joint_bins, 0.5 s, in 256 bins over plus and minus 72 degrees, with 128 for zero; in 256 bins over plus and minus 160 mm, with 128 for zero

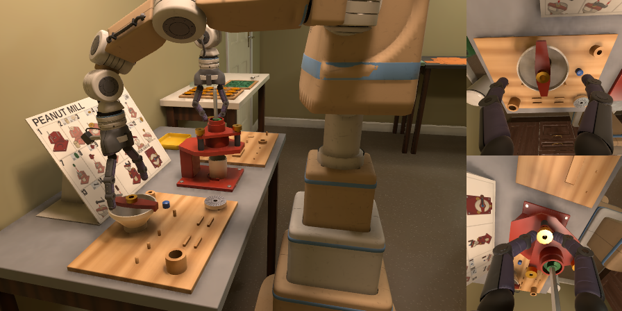R joints 103 -6 -111 79 -70 16 -19, 392 -43 187, 0 0 -100, -97 -24 0, 23, tips 0 -19 147, 0 21 147. L joints 94 17 -132 50 -63 31 -143, 481 322 113, -11 0 -99, -1 -100 0, 126, tips 0 72 146, 0 -71 147. Torso joints 522. Base. Camera 65 969 478, 23 -90 -37, -97 -24 -2

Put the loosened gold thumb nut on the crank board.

139 124 110 134 148 138 40 12 128 136 125 128 116 123 128 128 128 128 128 128 128 255 128 128 128 128 128 128 128 128 128 128
